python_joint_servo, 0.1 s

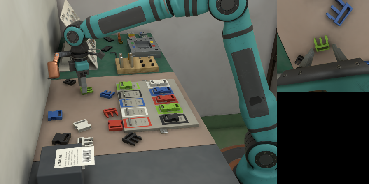R joints 26 15 95 0 70 -33, 720 -328 28, 0 0 -100, -11 99 0, 62. Camera 756 857 614, -20 -86 -47, -97 23 -1
arm.servo_j([0.462, 0.270, 1.652, 0.002, 1.216, -0.573])
arm.gripper.move(0.062)

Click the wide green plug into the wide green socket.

arm.servo_j([0.463, 0.275, 1.669, 0.002, 1.193, -0.574])
